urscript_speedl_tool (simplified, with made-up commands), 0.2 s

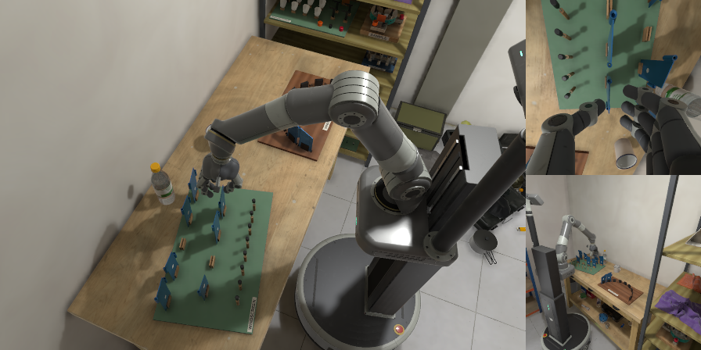R -146 1152 717, -13 99 2, -98 -13 14, 27, tips 0 -26 176, 30 24 178, 0 24 178, -30 24 178. Base. Camera 1338, 0 83 55, 100 0 0

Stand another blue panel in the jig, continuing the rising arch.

speedl(in_tool([0.004, -0.030, 0.108, 0.00, 0.00, 0.00]), a=5)
rq_move(227)
set_thumb([0.000, 0.026, 0.000])
set_index([0.000, -0.020, 0.000])
set_middle([0.000, -0.025, -0.002])
set_ring([0.000, -0.034, 0.000])
set_base([0.000, 0.000, 0.00])
